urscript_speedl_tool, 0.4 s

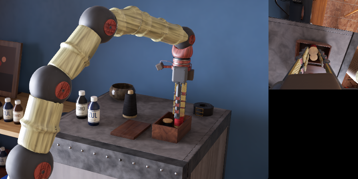R 186 556 1584, 0 100 0, -23 -1 -97, 36. Camera 651, 1 29 96, 100 -4 0

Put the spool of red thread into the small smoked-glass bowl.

speedl(in_tool([-0.029, -0.026, -0.186, 0.12, 0.01, 0.00]), a=5)
rq_move(188)
